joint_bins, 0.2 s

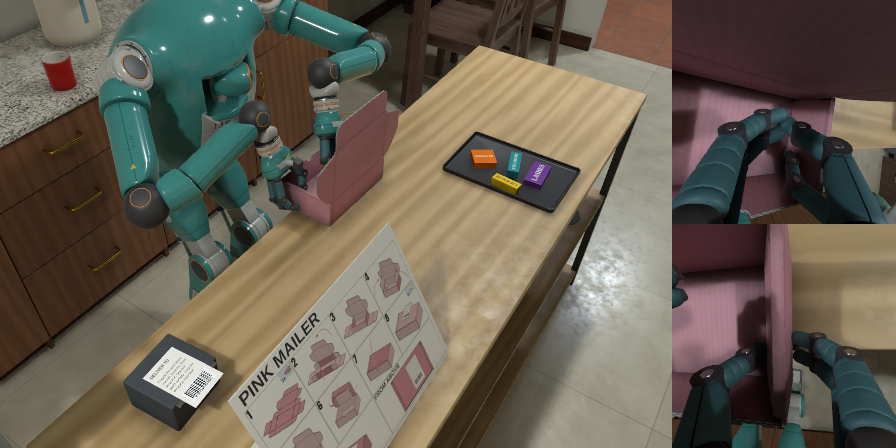R joints 66 50 -43 130 -125 100 -13, 441 -112 25, 34 12 -93, 3 -99 -12, 26, tips 0 -27 145, 12 15 146, -12 17 146. L joints 84 40 -54 115 -125 81 7, 498 -34 81, 41 -37 -83, 10 -89 44, 0, tips 0 5 145, 12 -4 146, -12 -5 146. Torso joints 434. Base. Camera 1178 -984 995, -43 60 -68, 81 58 0

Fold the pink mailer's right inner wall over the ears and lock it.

128 128 128 128 128 128 128 21 128 131 127 128 128 128 128 125 128 108 126 145 131 116 97 146 0 128 128 128 128 128 128 128 129 128 128 128 128 128
